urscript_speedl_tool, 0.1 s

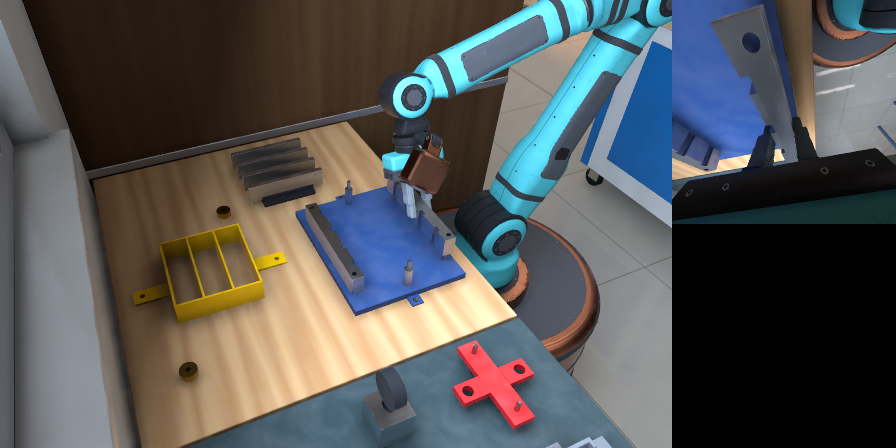R 164 699 843, 16 91 -37, 92 0 40, 24. Camera 765, 0 66 75, 100 0 0

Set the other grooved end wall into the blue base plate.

speedl(in_tool([0.012, -0.009, 0.017, 0.00, 0.00, 0.00]), a=5)
rq_move(254)
